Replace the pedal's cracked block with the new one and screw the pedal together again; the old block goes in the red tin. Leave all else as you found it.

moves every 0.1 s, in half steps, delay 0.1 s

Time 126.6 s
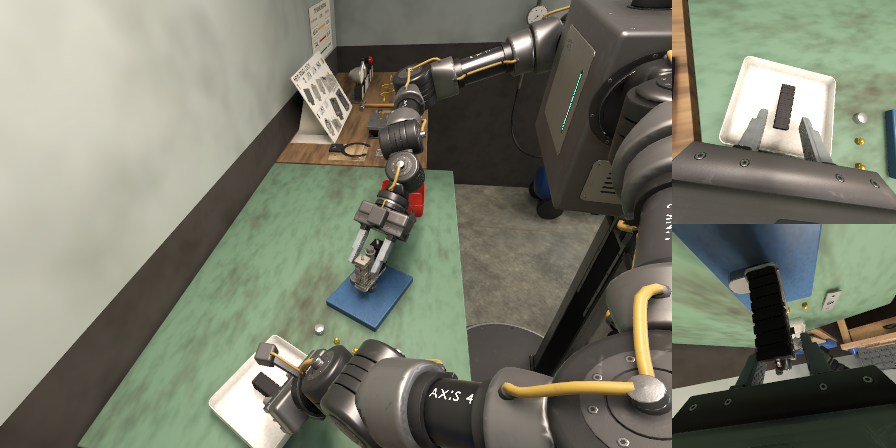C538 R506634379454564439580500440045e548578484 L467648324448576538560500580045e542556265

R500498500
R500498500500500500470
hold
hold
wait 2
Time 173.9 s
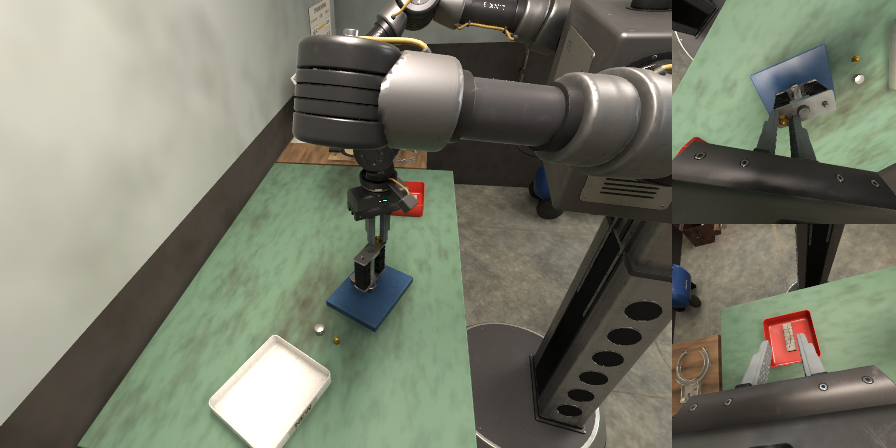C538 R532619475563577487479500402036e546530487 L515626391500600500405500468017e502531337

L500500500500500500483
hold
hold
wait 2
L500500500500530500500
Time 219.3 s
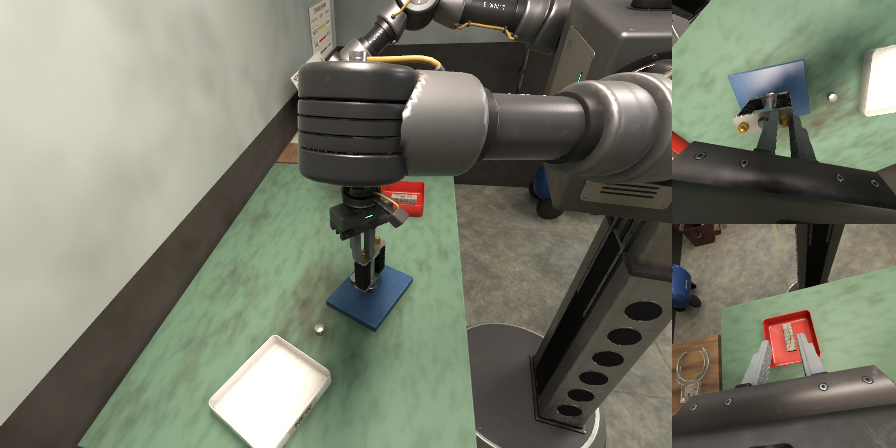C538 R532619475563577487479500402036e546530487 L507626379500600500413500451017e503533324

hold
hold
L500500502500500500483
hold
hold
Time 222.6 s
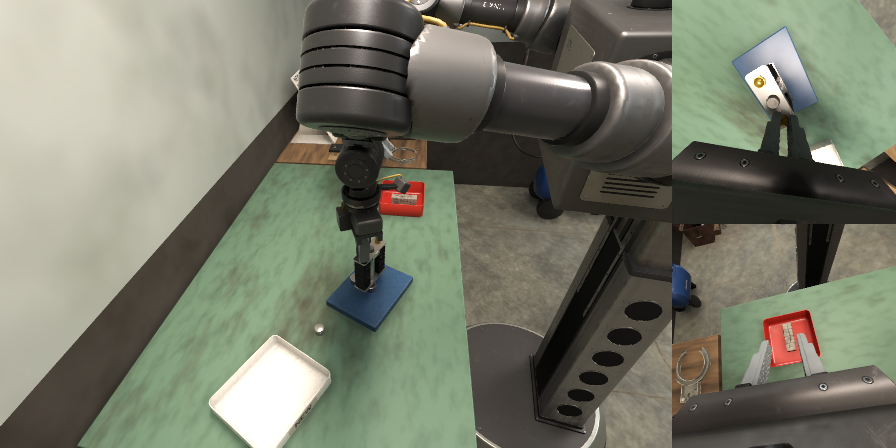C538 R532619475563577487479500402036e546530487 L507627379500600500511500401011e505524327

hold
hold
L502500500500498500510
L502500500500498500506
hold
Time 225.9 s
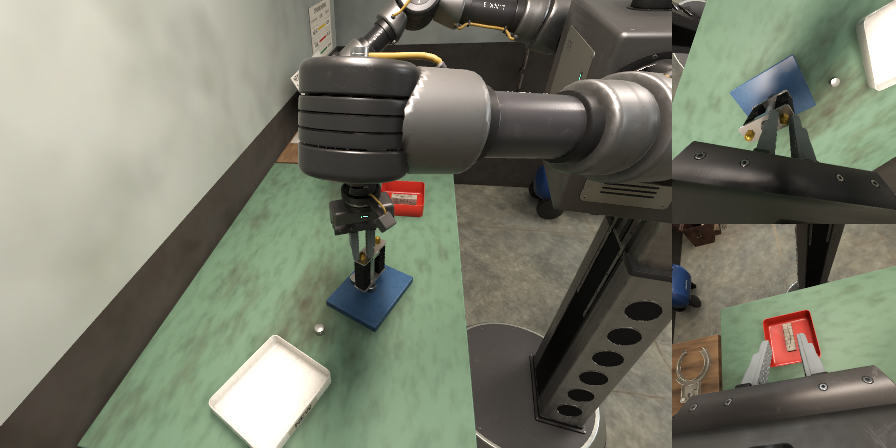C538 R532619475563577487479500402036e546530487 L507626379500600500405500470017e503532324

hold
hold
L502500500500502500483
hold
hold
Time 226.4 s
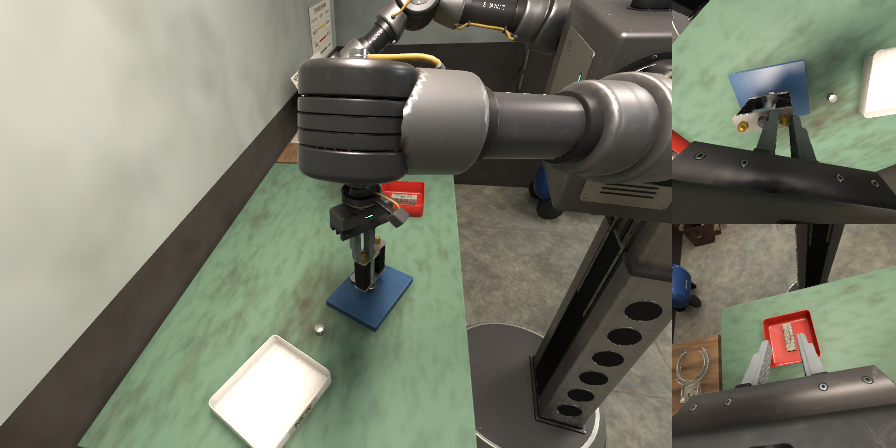C538 R532619475563577487479500402036e546530487 L507626379500600500413500451017e503532324

hold
hold
hold
hold
L502500500500528498500
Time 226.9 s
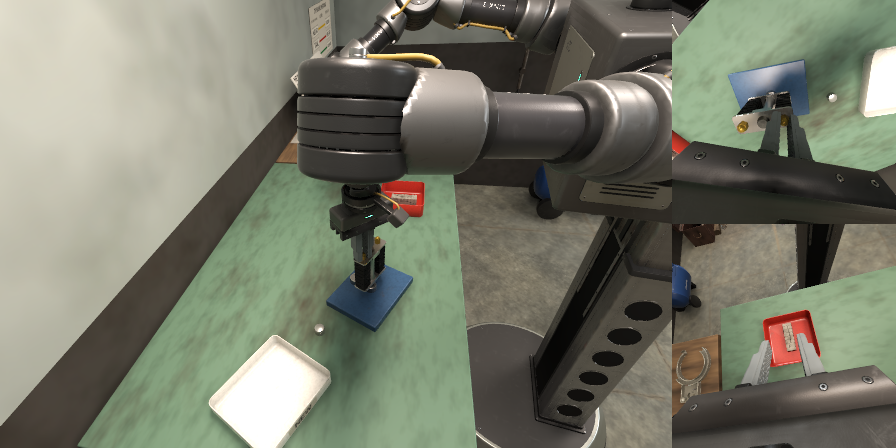C538 R532619475563577487479500402036e546530487 L507626379500600500413500451011e503532324

L502500500500574498500
L502500500500610500500e501492506
L502500500500620500500
L502500500500622500500
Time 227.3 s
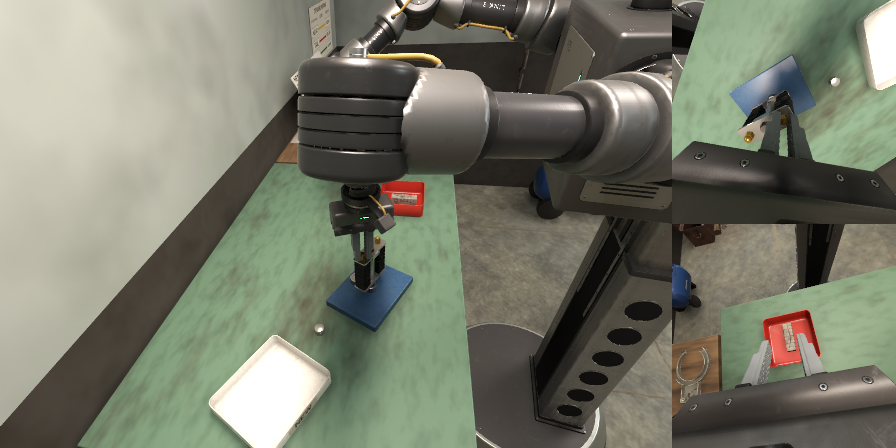C538 R532619475563577487479500402036e546530487 L507626379500600500400500492011e503532324

L502500500500624500500e501492504
L502500500500624500500
L502500500500622500500
L502500500500622500500
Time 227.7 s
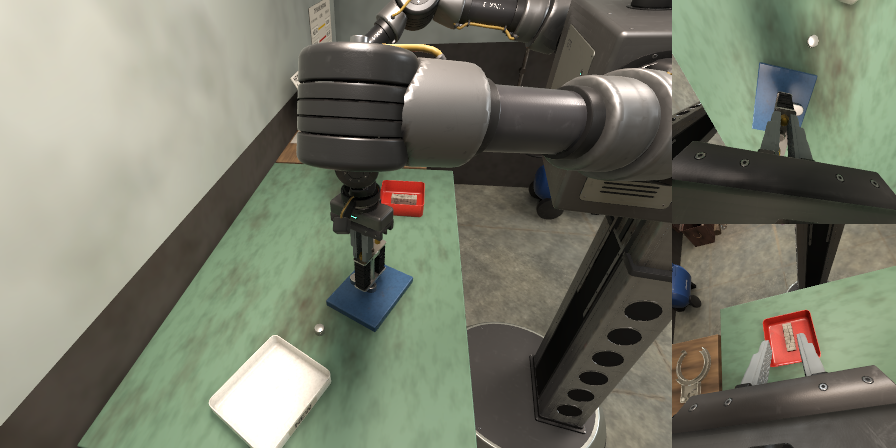C538 R532619475563577487479500402036e546530487 L506626379500600500428500570011e504530324

L502500500500620500500e501490504
L502500500500622500500
L502500500500622500500
L502500500500622500500e501490506
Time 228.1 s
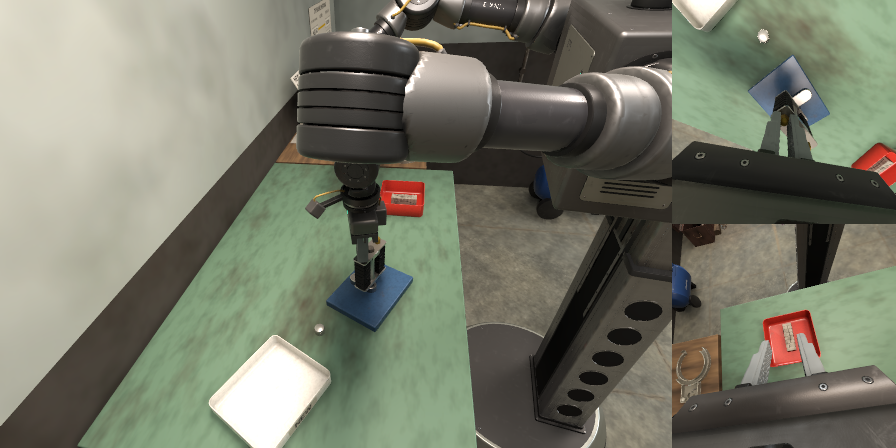C538 R532619475563577487479500402036e546530487 L506626379500600500504500600011e504529325

L502500500500622500500
L502500500500624500500
L502500500500622500500
L502500500500622500500e501490504
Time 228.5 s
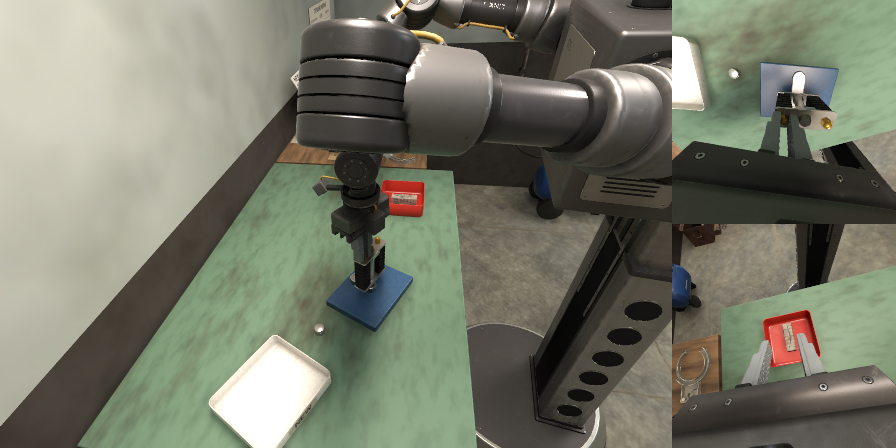C538 R532619475563577487479500402036e546529487 L506626379500600500578500562011e504527326

L502500500500622500500
L502500500500622500500
L502500500500620500500e502492502
L502500500500604500500
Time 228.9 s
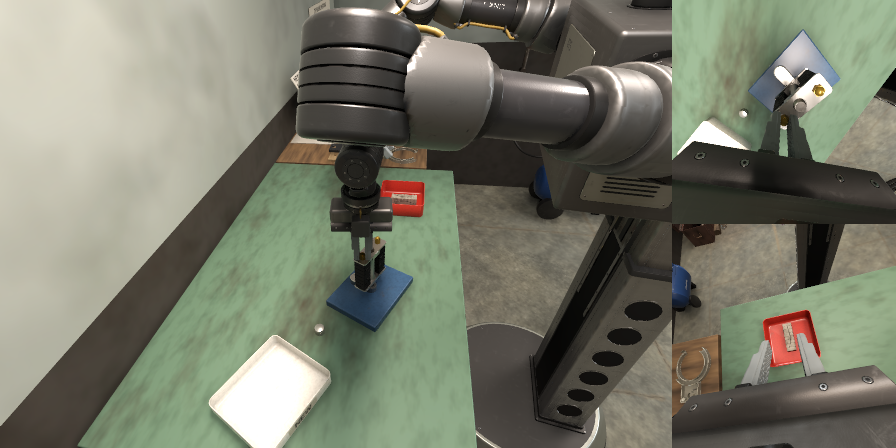C538 R532619475563577487479500402036e546529487 L507626379500600500598500481011e504526327

L502500500500584500500
L502500500500566500500
L502500500500560500500e501492504
L502500500500560500500
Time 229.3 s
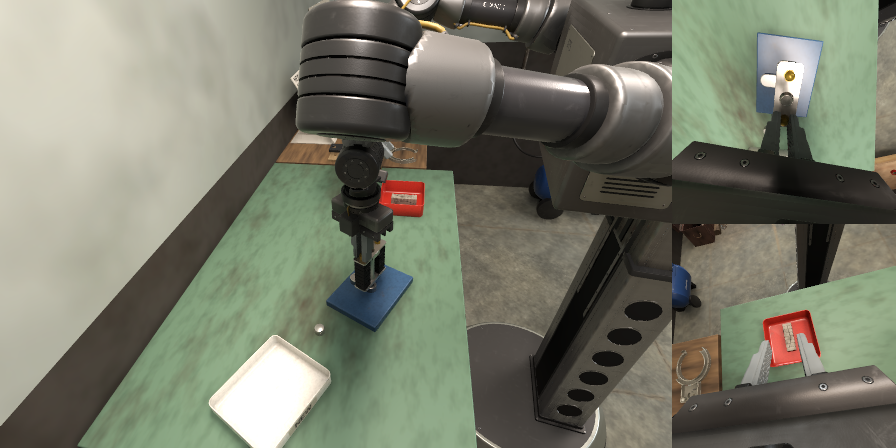C538 R532619475563577487479500402036e546529487 L507627379500600500569500427011e504525327

L502500500500560500500
L502500500500546500500
hold
L502500500500506500500
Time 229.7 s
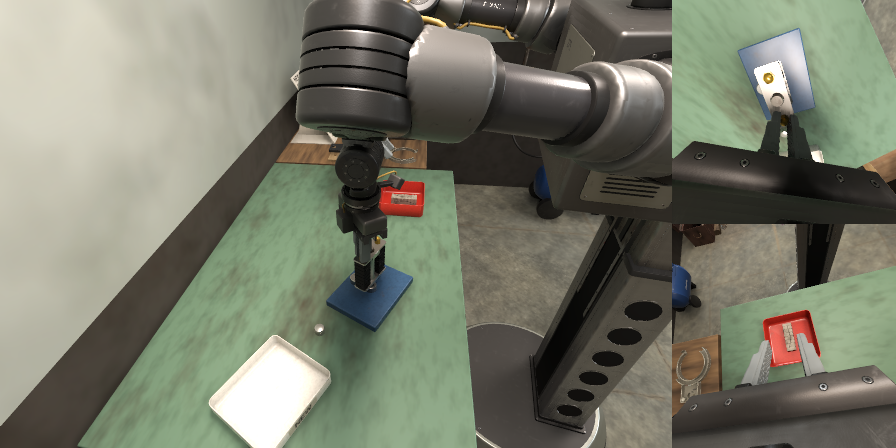C538 R532619475563577487479500402036e546529487 L507627379500600500536501407011e505524327

hold
hold
L502500500500510498500
L502500500500522500500
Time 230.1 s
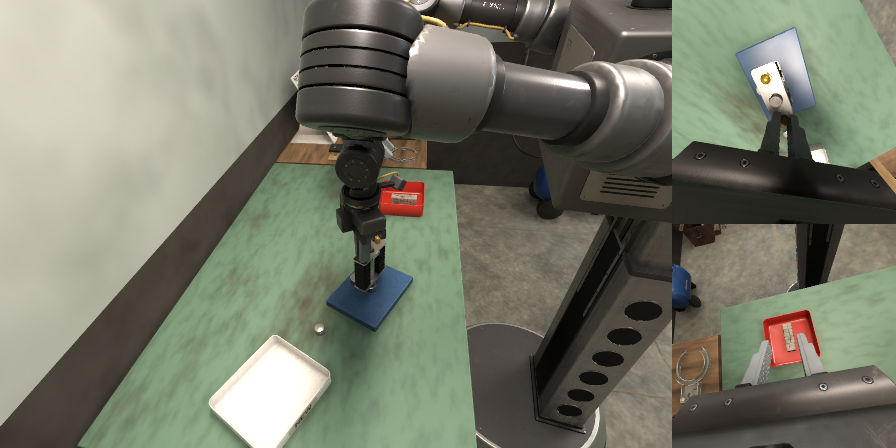C538 R532619475563577487479500402036e546529487 L507627379500600500533500406011e505524328

L502500500500528500500
L500500500500490500500
hold
hold
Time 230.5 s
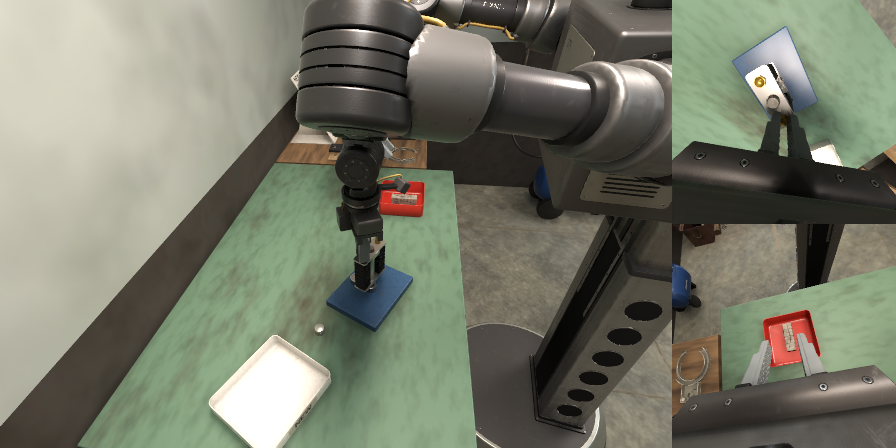C538 R532619475563577487479500402036e546529487 L507627379500600500524500403011e505524327

hold
hold
L500500500500500500510
L500500500500500500506
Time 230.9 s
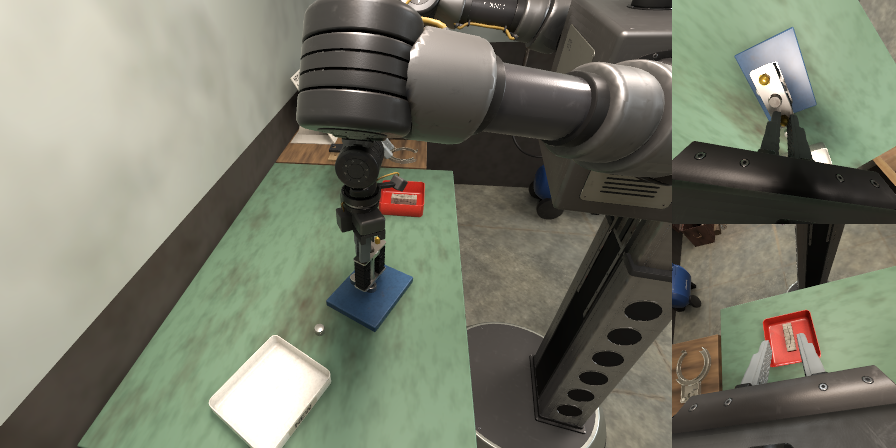C538 R532619475563577487479500402036e546529487 L507627379500600500530500405011e505524327

hold
hold
L500494500500488500500
L502484500500466500500
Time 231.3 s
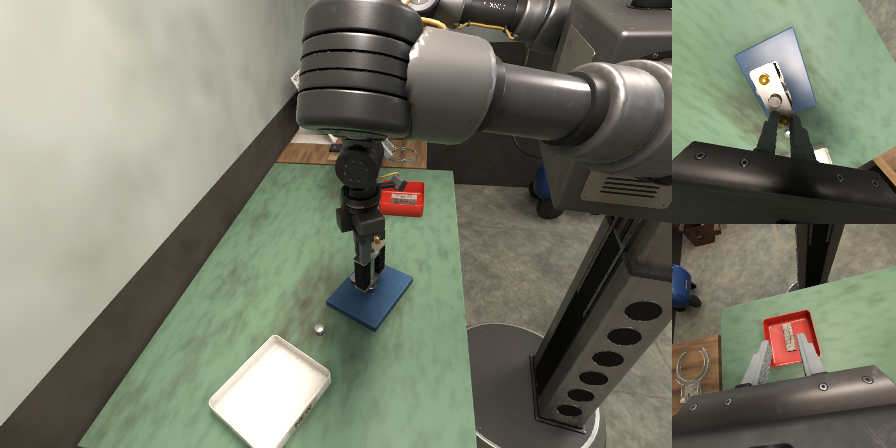C538 R532619475563577487479500402036e546529487 L507627379500600500531500405017e505524327

L500474500500440500512
L496466497500418500500e509478494
L486468487498404500500e509480483
L468480474500400500500e509492471
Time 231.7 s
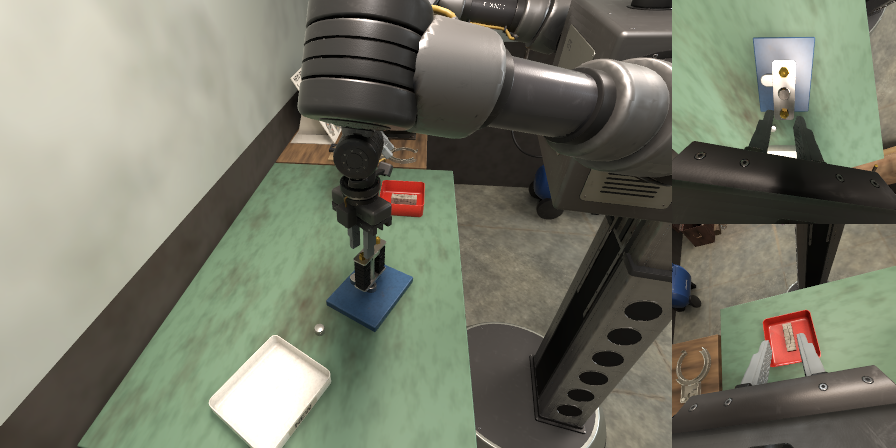C538 R532619475563577487479500402036e546530487 L506621379500600500570500428029e506521326

L453494465500396500500
L447508458500396500500
L448520460500398500500
L453530465500398500500
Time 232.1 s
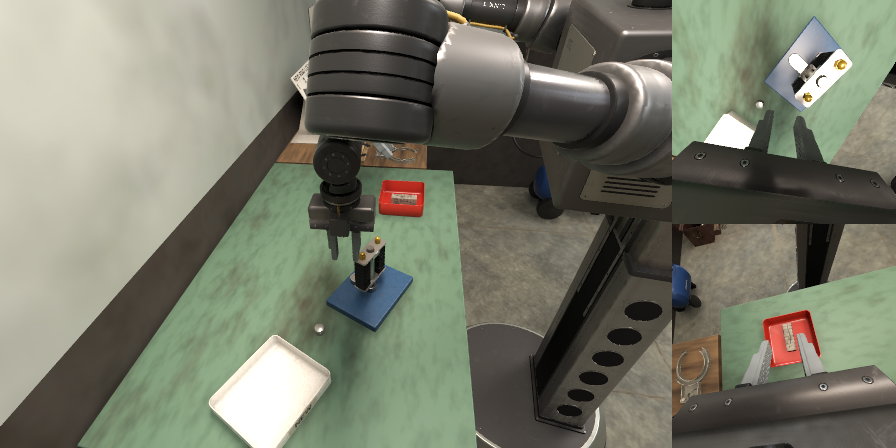C538 R532619475563577487479500402036e546529487 L497621372500600500600500493029e507522319

L459540470500398500500e497536483
L463550471500398500500e496538487
L464558473500398502500
L466560474500398502500
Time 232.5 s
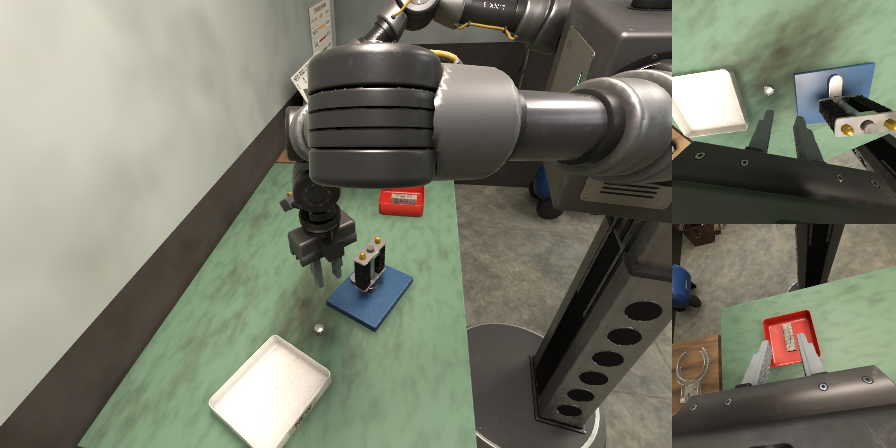C538 R532619475563577487479500402036e546530487 L488629366501600500580499560029e506530315

L470562476500398502500
L477564482500398500500
L486566489500400500500
L493570495500402500500e495554505
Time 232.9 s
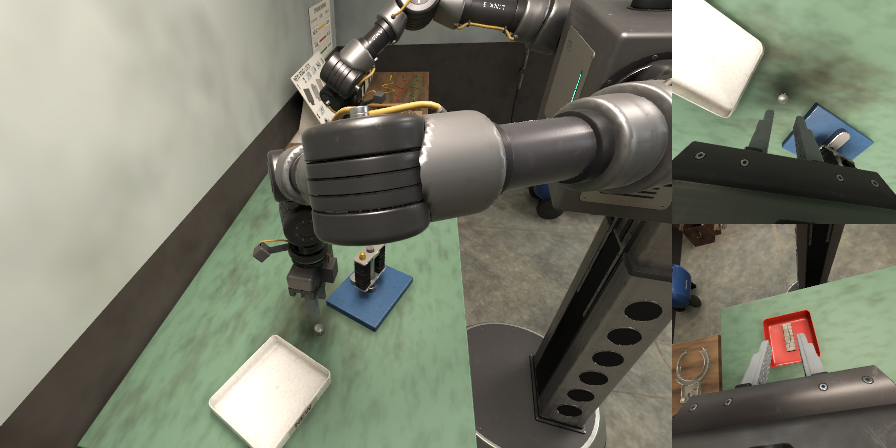C538 R532619475563577487479500402036e546530487 L483642361501600500520500598029e505541313

L498562500500422502500
L500546500500456502500
L502528500500484502500
L502512500500496500500
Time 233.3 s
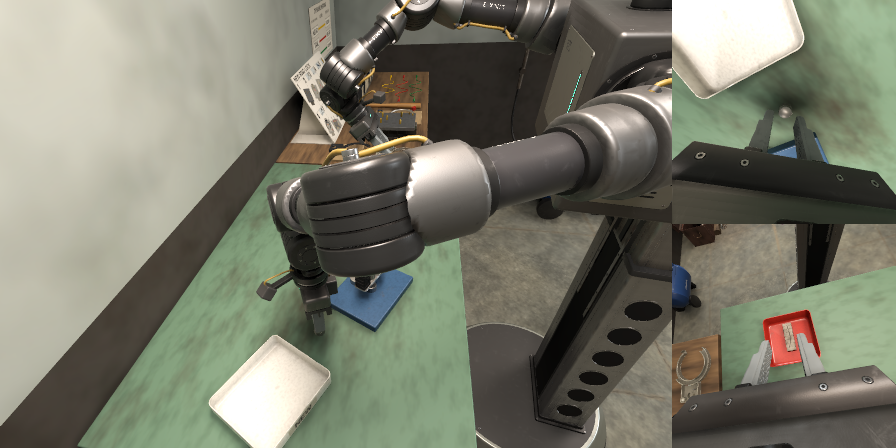C538 R532619475563577487479500402036e546530487 L482654361500600500475500597029e504550314

hold
hold
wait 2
L498506502
L498514502
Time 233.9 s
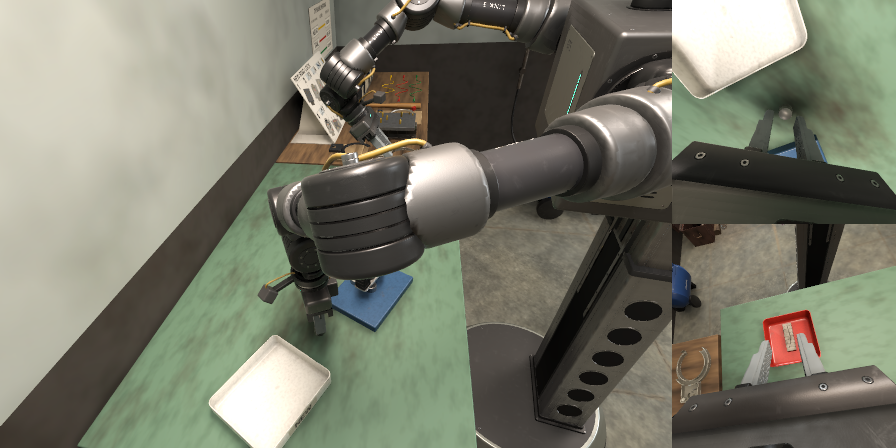C538 R532619475563577487479500402036e546530487 L482655361500600500474500597029e504551315

L500524502
L500528502
L500522500
L500512500
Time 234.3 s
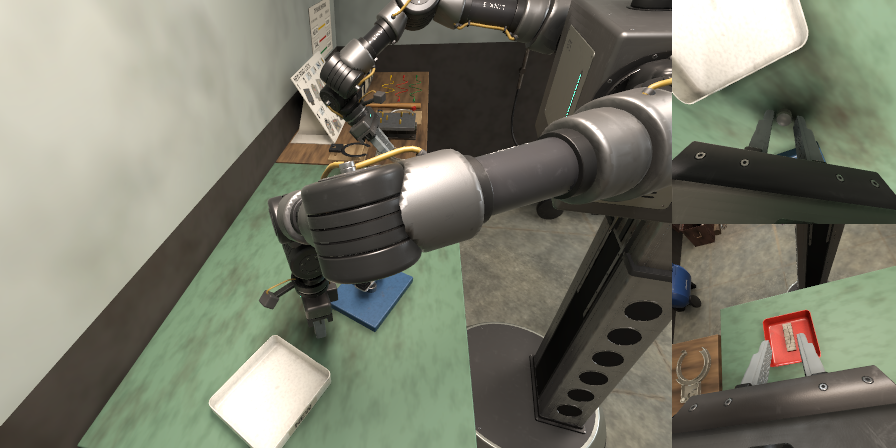C538 R532619475563577487479500402036e546530487 L482660361500600500474500597029e504554316

L502506500
L502502500
hold
L500498500500500500471
L500500500
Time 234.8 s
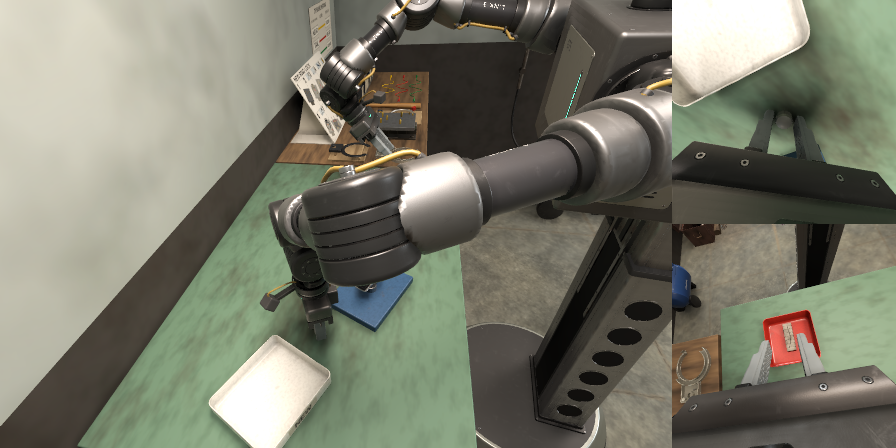C538 R532619475563577487479500402036e546530487 L482661361500600500474500597029e504555316

hold
hold
hold
hold
L500488500500490500500
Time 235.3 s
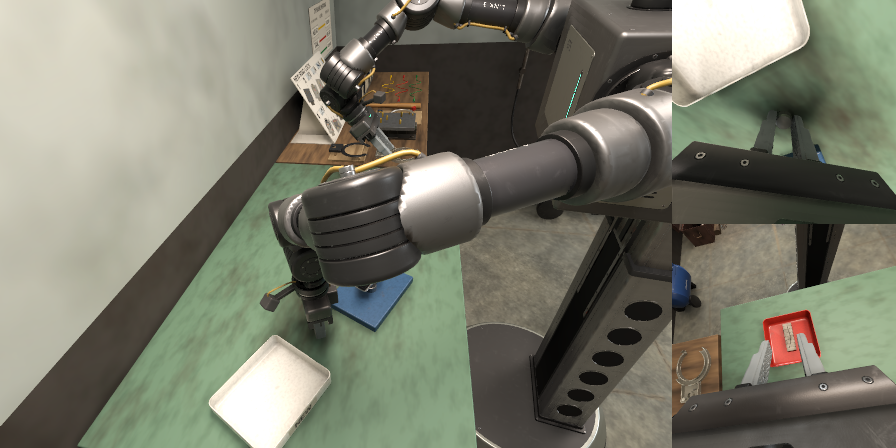C538 R532619475563577487479500402036e546530487 L482661361500600500474500597022e504556316

L500474500500476500500
L500444500500458500500
L502418502500442500500
L509400508500434500500e507446483
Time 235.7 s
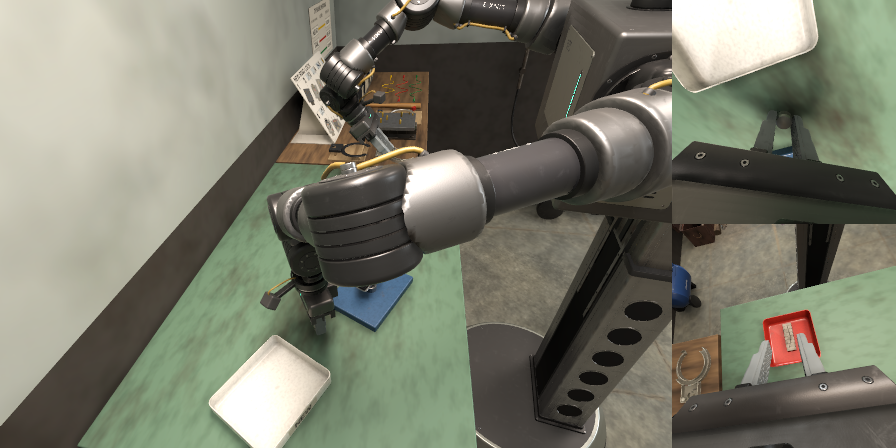C538 R532619475563577487479500402036e546530487 L482655361500600500459500591022e504553314

L518396513498430500500e504442489
L530398526498432500500e503432505
L540404536500432498500e503428515
L553414544500430498500e504424525
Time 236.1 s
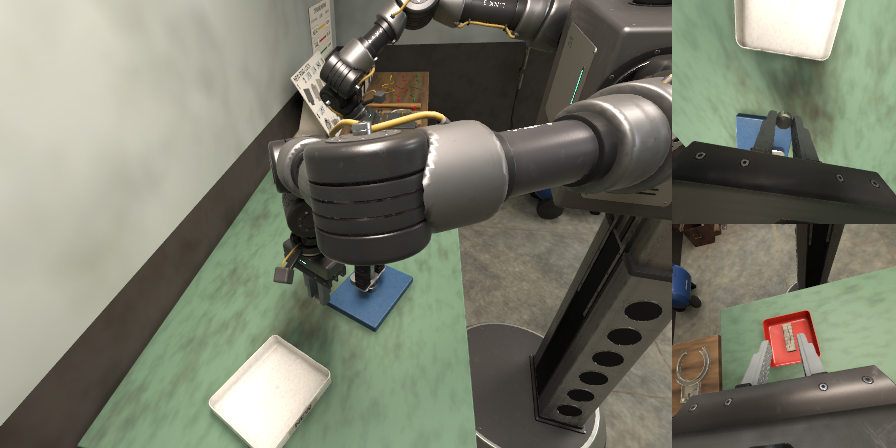C538 R532619475563577487479500402036e546529487 L485635364499600500422499562022e505541312

L560426551500430498500e501434531
L573450560498430498500e497440550
L578472565498430498500e492460557
L580492565500434498500e490478565
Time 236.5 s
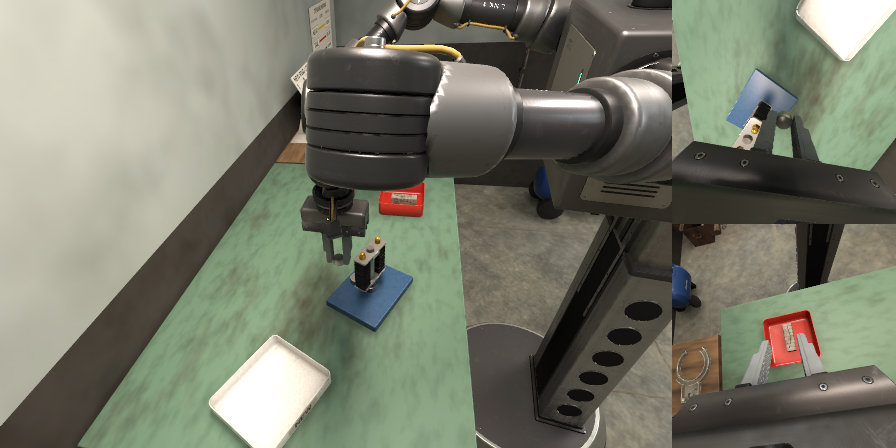C538 R532619475563577487479500402036e546529486 L497620374500600500402500518022e506528318

L573504560500444500500e487498563
L548514539500464500500
L522518516500484498500
hold
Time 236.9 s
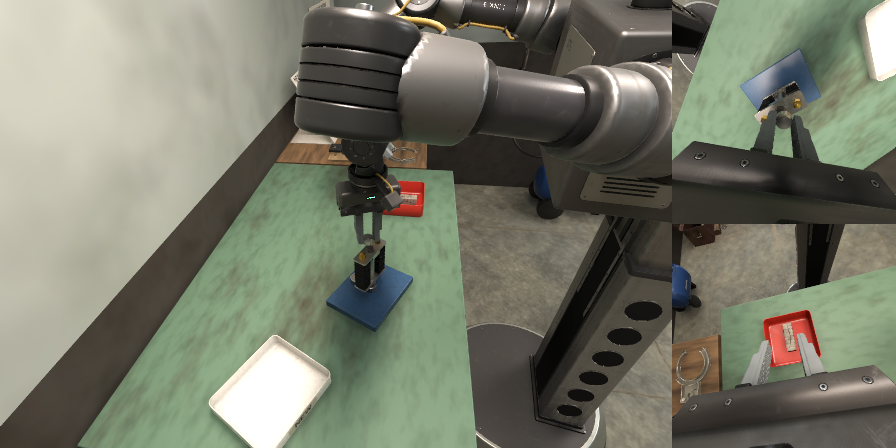C538 R532619475563577487479500402036e546530486 L510620385499600499402499480022e504526330

L500506500
hold
hold
hold
